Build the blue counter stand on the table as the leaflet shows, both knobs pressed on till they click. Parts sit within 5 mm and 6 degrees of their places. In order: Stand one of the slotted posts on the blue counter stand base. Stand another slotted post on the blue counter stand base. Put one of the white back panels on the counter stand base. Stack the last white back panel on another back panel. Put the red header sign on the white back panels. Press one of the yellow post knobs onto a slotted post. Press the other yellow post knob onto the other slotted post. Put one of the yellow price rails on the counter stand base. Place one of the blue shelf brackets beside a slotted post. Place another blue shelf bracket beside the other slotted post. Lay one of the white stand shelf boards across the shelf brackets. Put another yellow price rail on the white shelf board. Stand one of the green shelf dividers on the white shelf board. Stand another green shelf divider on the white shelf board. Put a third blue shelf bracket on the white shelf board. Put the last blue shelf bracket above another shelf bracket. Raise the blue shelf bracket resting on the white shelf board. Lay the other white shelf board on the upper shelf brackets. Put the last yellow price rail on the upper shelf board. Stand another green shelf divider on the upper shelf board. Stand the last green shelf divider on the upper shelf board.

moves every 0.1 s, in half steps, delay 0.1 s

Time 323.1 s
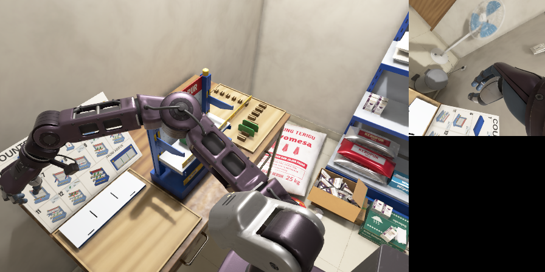C546 R400638337477596516430494429014t512526605i518553606m503552605r490553603l477554592e490598363

R513502539496516498500t500483500i500517500m500516501r500513500l500515500
R531508562494526499500t500472500i500528500m500528500r500528500l499524498
R546514578494534499500t500467498i500533497m500533499r500531499l499526494e558482542
R552524578492540499500t500467493i499532490m500535491r500535491l497531484e564478538
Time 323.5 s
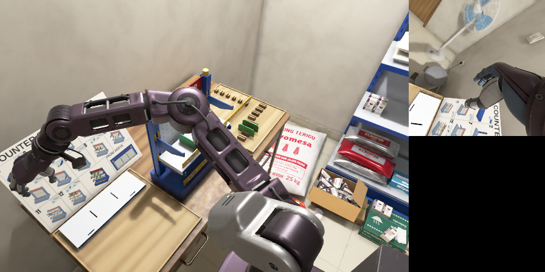C546 R404639346479597516421493439055t512506605i518575607m503573606r489573603l476574591e494598366

R550532569492540499500t499474489r500524491l500522485e557480530
R543542556492540499500t500484491i500514491m501513492l500514489e547488523
R539548550492540499500t499493494m501507495r500508496e537496521
R533554543490540498500t501497497l500503497e527506519
